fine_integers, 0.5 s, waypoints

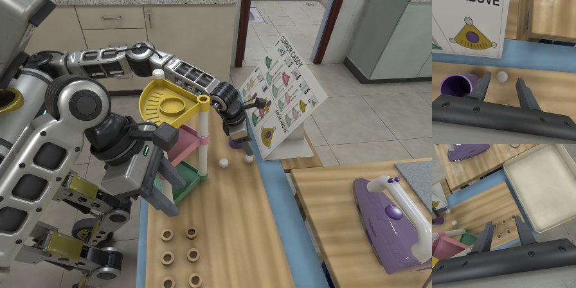R 460 -289 337, 49 -8 -87, -16 -99 0, 44. L 669 54 91, 44 -3 -90, -7 -100 0, 51. Camera 495 -547 726, 8 69 -72, 100 -7 4
45954,-28940,33690,29829,-2386,7957,4410,66870,5375,9109,30415,-1011,7010,5130

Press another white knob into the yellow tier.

45952,-28897,33723,29822,-2375,7969,4410,67490,5412,4722,30404,-1017,7055,5130
